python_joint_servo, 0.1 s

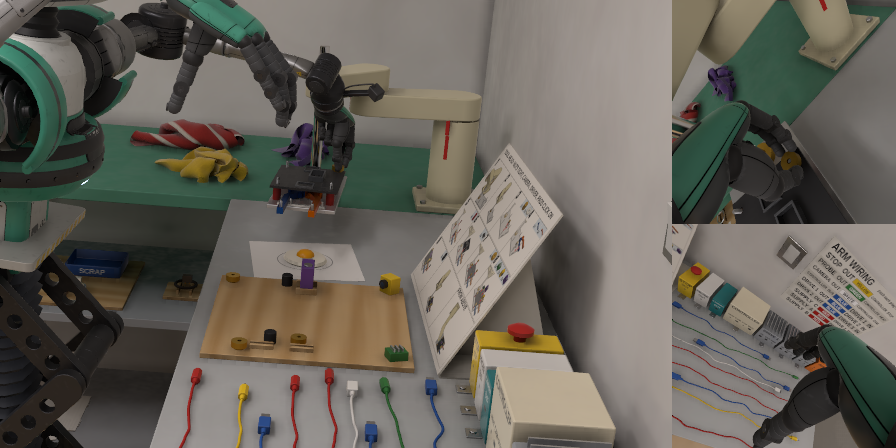R joints 12 99 35 94 98 -95 9, 393 -472 456, 0 0 -100, 100 0 0, 96, tips 15 -12 123, 21 106 124, 4 106 125, -13 107 122, -28 104 102. L joints 117 80 -120 95 -124 84 -84, 470 556 137, 0 0 -100, -22 -98 0, 18, tips 19 -29 124, 24 -61 125, 6 -63 125, -10 -40 61, -22 -40 55. Torso joints 292. Base. Camera 566 -1638 713, -4 95 -31, 99 7 8
right.servo_j([0.217, 1.722, 0.614, 1.635, 1.710, -1.661, 0.152])
right.gripper.move(0.096)
right.move_thumb(0.015, -0.012, 0.123)
right.move_index(0.021, 0.106, 0.124)
right.move_middle(0.004, 0.106, 0.125)
right.move_ring(-0.013, 0.107, 0.122)
right.move_little(-0.028, 0.104, 0.102)
left.servo_j([2.042, 1.394, -2.101, 1.651, -2.168, 1.459, -1.470])
left.gripper.move(0.018)
left.move_thumb(0.019, -0.029, 0.124)
left.move_index(0.024, -0.061, 0.125)
left.move_middle(0.006, -0.063, 0.125)
left.move_ring(-0.010, -0.040, 0.061)
left.move_little(-0.022, -0.040, 0.055)
torso.move(0.292)
base.move(0.000, 0.000, 0.000)

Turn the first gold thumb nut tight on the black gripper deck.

right.servo_j([0.215, 1.720, 0.612, 1.637, 1.707, -1.658, 0.152])
left.servo_j([2.019, 1.325, -2.098, 1.584, -2.122, 1.542, -1.327])
left.gripper.move(0.022)
left.move_thumb(0.018, -0.026, 0.124)
left.move_index(0.024, -0.064, 0.125)
left.move_middle(0.006, -0.067, 0.125)
left.move_ring(-0.010, -0.041, 0.061)
left.move_little(-0.021, -0.040, 0.055)
torso.move(0.293)
